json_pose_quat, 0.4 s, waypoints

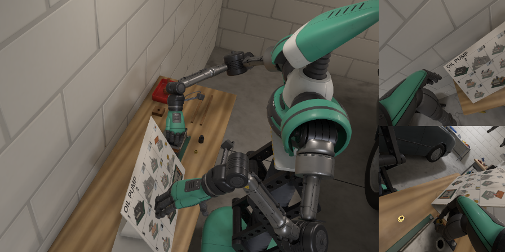R 422 -36 87, 0 0 -100, -21 98 0, 3, tips 16 34 124, 16 61 124, 6 43 73, -10 40 65, -21 39 59. L 373 466 342, 0 0 -100, -100 0 0, 96, tips 15 12 123, 21 -106 124, 4 -106 125, -13 -107 122, -28 -104 102. Base. Camera 390 1023 1132, 0 -74 -67, -99 -9 11
{"right": {"position": [0.422, -0.036, 0.087], "rotation": [0.002, 0.104, -0.995, -0.001], "gripper": 0.003, "thumb": [0.016, 0.034, 0.124], "index": [0.016, 0.061, 0.124], "middle": [0.006, 0.043, 0.073], "ring": [-0.010, 0.040, 0.065], "little": [-0.021, 0.039, 0.059]}, "left": {"position": [0.373, 0.466, 0.342], "rotation": [0.001, -0.707, 0.707, 0.000], "gripper": 0.096, "thumb": [0.015, 0.012, 0.123], "index": [0.021, -0.106, 0.124], "middle": [0.004, -0.106, 0.125], "ring": [-0.013, -0.107, 0.122], "little": [-0.028, -0.104, 0.102]}, "base": [0.000, 0.000, 0.000]}

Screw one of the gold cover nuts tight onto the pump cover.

{"right": {"rotation": [0.003, -0.044, -0.999, 0.001], "gripper": 0.000, "thumb": [0.016, 0.042, 0.122], "index": [0.016, 0.054, 0.123], "middle": [0.006, 0.043, 0.070], "ring": [-0.010, 0.041, 0.061], "little": [-0.021, 0.040, 0.055]}, "left": {"position": [0.372, 0.466, 0.342], "rotation": [0.000, -0.707, 0.707, 0.000]}}
